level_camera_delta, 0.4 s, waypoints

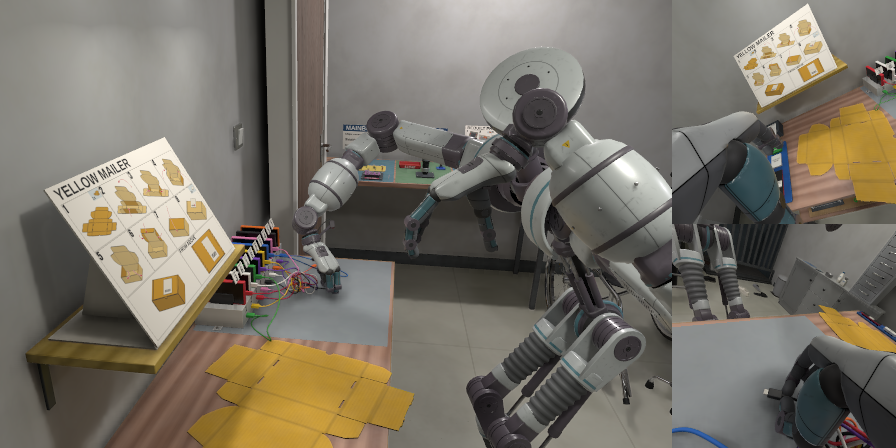R -4 815 1557, 9 100 4, 44 -1 -90, 0, tips 24 50 134, 27 71 136, 9 54 93. L 210 346 846, 0 100 0, 100 0 10, 119, tips 21 14 152, 30 -130 154, 6 -130 154. Base. Camera 825, 1 35 94, 100 -2 0

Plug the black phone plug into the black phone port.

R501491501500500500500t501509496i501492495m500500498 L501500500 B500500500
